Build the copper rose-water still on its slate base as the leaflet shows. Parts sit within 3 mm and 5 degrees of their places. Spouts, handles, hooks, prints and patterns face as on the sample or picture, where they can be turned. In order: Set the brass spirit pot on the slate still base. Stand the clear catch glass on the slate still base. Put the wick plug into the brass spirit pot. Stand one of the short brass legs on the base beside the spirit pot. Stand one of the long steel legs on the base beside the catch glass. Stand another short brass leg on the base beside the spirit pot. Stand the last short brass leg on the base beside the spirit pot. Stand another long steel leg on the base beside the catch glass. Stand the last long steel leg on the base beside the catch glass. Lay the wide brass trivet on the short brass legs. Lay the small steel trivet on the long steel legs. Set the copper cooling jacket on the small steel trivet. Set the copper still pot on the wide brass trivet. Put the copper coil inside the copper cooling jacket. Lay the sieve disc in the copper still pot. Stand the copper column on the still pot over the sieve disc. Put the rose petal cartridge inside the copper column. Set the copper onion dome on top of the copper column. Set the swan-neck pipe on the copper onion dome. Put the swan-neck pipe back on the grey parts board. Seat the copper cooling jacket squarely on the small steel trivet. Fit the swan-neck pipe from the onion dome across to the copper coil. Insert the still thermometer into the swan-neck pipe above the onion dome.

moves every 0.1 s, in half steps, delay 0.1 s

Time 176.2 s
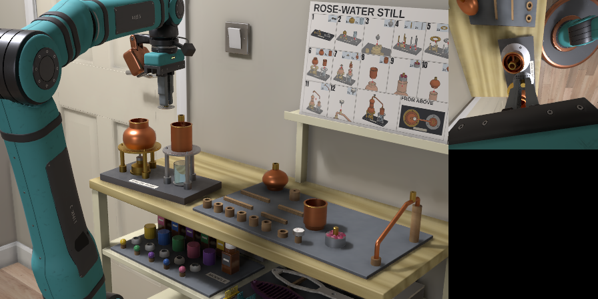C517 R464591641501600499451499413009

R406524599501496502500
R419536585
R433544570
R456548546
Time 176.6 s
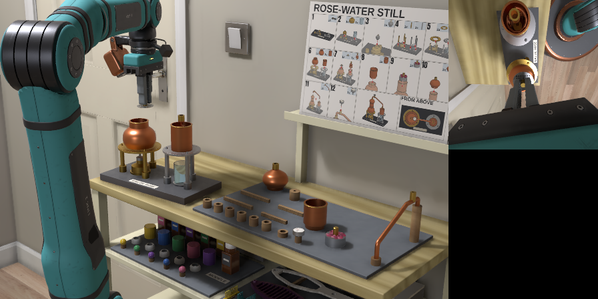C517 R448595659500600499454499411009

R475546525
R489536510
R495524503
R498512501
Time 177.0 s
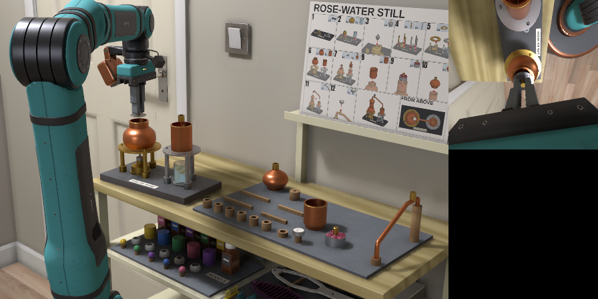C517 R443602664500600499454499411009

R499504498
hold
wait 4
R501498497
R502498495
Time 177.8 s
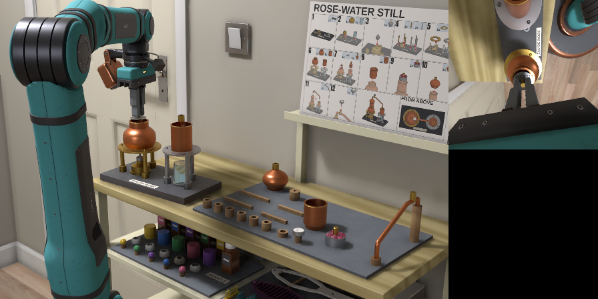C517 R443604664500600499454499411009

hold
hold
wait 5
R499500498502500499500
R500502500
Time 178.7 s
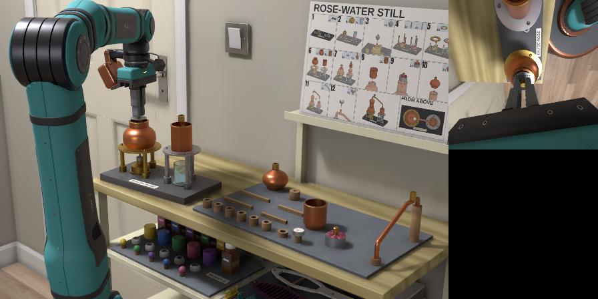C517 R444604664500600499454499411009

R500506500502498499500
R500508500
R499510498
R499510498
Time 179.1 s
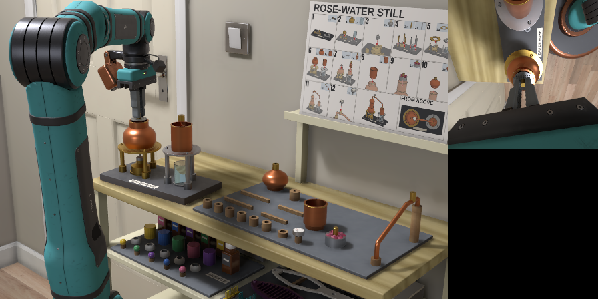C517 R444605664500600500454500411009

R499510498
R499510498
R499510498
R498510496
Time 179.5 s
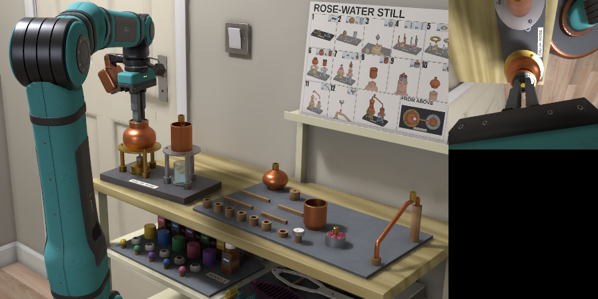C517 R444607664500600500454500411009

R499510498
R499510498
R499508498
hold
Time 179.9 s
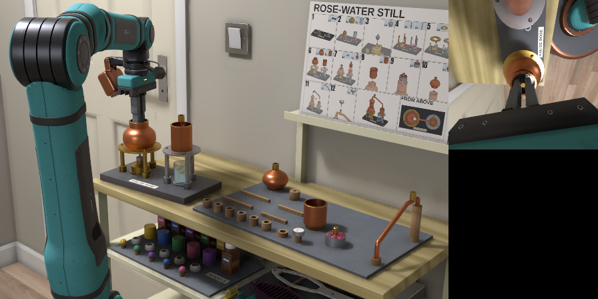C517 R444609664500600500454500411009

hold
hold
R499500498502500499510
R499500498502500499504
hold
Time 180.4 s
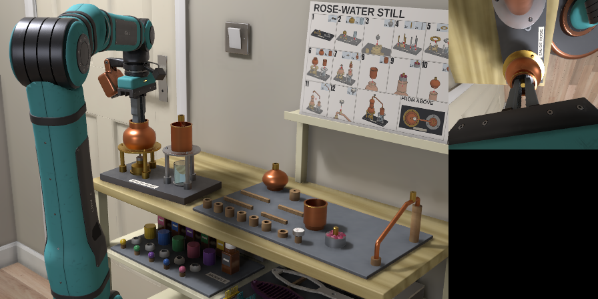C517 R444610664500600500454500411018

hold
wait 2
R499484498
R502470495
R517454485
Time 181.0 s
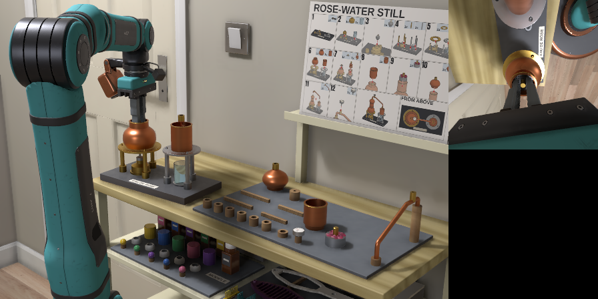C517 R444610664501600501454501411013

R538446469
R568450448
R592460429
R605474415
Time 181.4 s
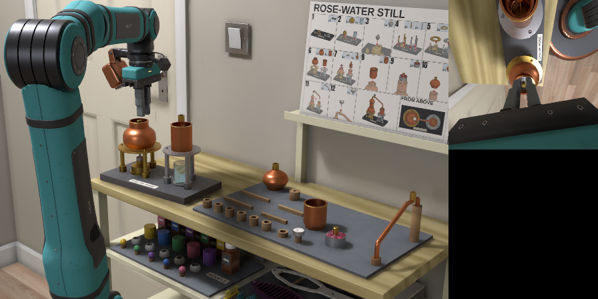C517 R449602660500600501455501411013

R612486411
R615494408
R616500407
R616504407
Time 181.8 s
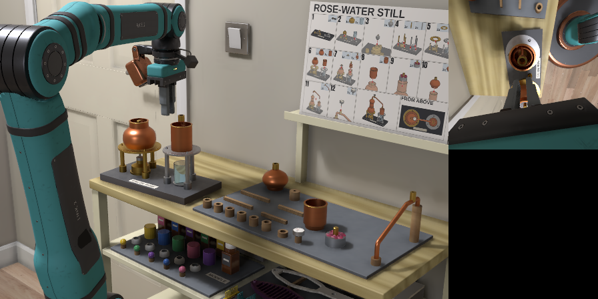C517 R467599647500600501455501411013

R616508407497500499540
R617514409497500499540
R617514409497500499540
R616516410499502498519
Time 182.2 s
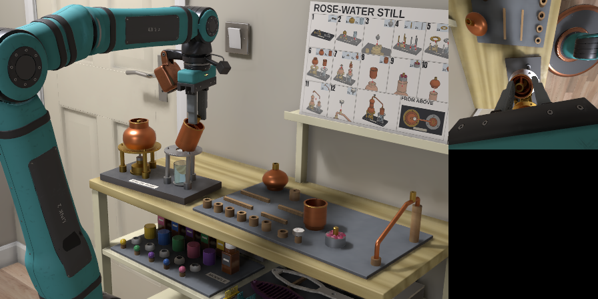C517 R486600632499600501455500411046

R615518408
R615522409
R615524409498500496500
R616528411
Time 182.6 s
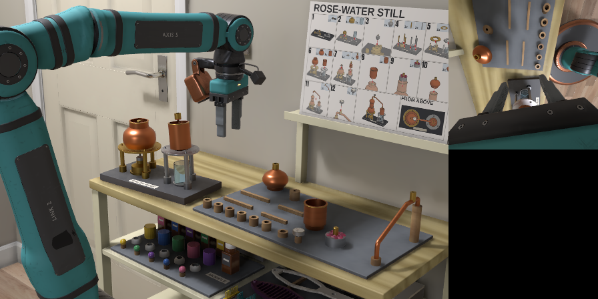C517 R505603617499600501454501411065

R613530410
R613534410
R612538411
R610546412
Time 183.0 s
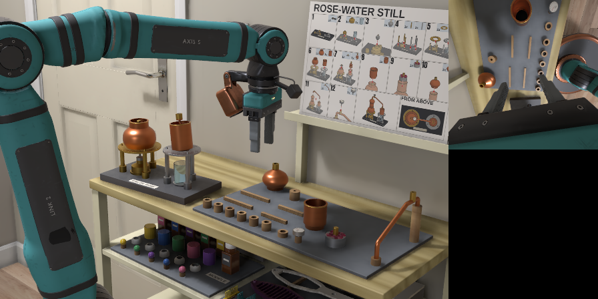C517 R524608602500600501454501411065

R607552415
R597560423
R584564432
R561564448
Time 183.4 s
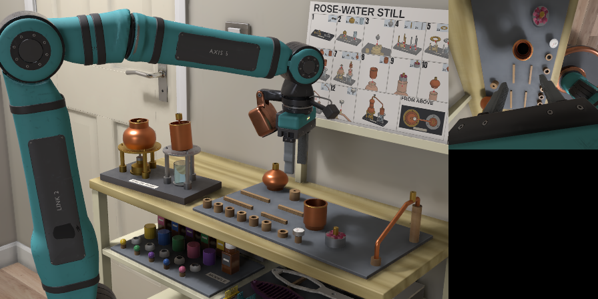C517 R542617589500600501454501411065

R541560465
R520548483
R509534491
R501518497
